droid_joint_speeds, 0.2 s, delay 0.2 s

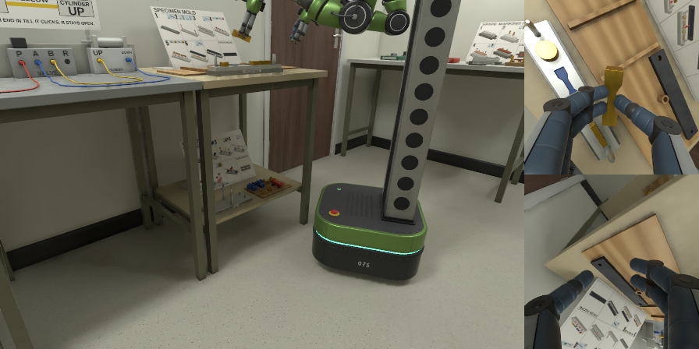R joints -10 -20 135 -46 -73 -105, 455 -250 993, 49 -4 -87, -43 85 -29, 45, tips 0 -31 146, 12 30 147, -12 31 147. L joints -3 4 116 40 -74 115, 587 117 1007, 44 -9 -89, 37 -89 28, 5, tips 0 11 145, 12 -11 146, -12 -11 146. Torso joints 679. Base. Camera 97 1440 974, 27 -88 -39, -96 -30 1

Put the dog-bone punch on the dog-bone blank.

[-0.01, 0.00, 0.01, -0.01, -0.01, 0.00, 0.64, 0.000, 0.000, 0.000, 0.000, 0.000, 0.000, 0.000, 0.000, 0.000, 0.13, 0.21, -0.38, -0.52, -0.31, 0.84, 1.00, 0.000, 0.000, 0.000, 0.000, 0.000, 0.000, 0.000, 0.000, 0.000, 0.000, 0.000, 0.000, 0.00]
